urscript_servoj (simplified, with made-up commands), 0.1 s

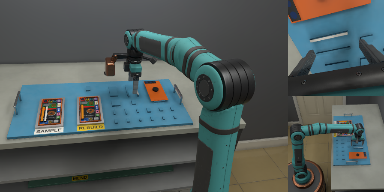R joints -16 4 100 0 75 -78, 670 179 58, 0 1 -100, -100 -7 0, 103. Camera -384 334 710, 82 -17 -55, -15 -99 8
servoj([-0.2835, 0.0760, 1.7513, 0.0062, 1.3132, -1.3575])
rq_move(17)

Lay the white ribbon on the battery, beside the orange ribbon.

servoj([-0.2425, 0.0940, 1.7452, -0.0017, 1.2999, -1.3965])
